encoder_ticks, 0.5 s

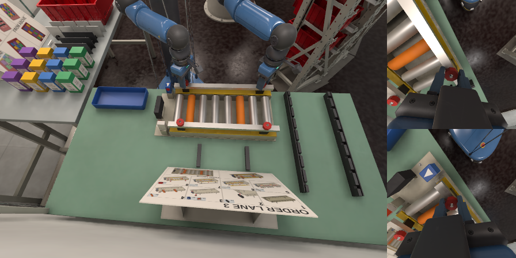R joints -35 22 76 0 -98 162, 481 65 113, 0 0 -100, -79 61 0, 29. L joints 21 23 74 0 -97 -162, 545 394 114, 0 0 -100, -63 78 0, 33. Torso joints 827. Base. Camera 1016 79 730, -44 -1 -90, 12 99 -6
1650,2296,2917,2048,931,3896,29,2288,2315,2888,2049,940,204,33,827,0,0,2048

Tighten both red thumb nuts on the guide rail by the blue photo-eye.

1651,2296,2915,2048,932,3878,41,2287,2315,2886,2049,942,222,41,827,0,0,2048
